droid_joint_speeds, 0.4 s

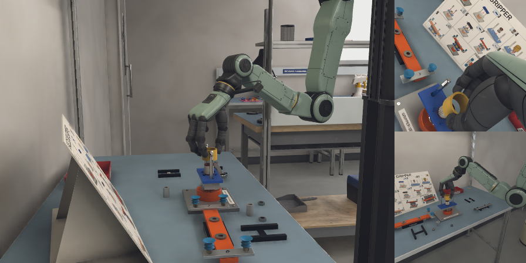R joints -33 5 115 5 -84 -8, 486 307 155, 0 -1 -100, 74 67 0, 36, tips 20 27 149, 31 82 150, 8 83 150, -14 51 68. Torso joints 793. Base. Camera 425 1383 389, 9 -98 -17, -100 -9 -1

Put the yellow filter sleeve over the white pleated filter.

[0.00, -0.02, -0.02, 0.00, 0.04, 0.00, 0.81, 0.000, 0.000, 0.000, 0.000, 0.000, 0.000, 0.000, 0.000, 0.000, 0.000, 0.000, 0.000, 0.000, 0.000, 0.000, 0.000]
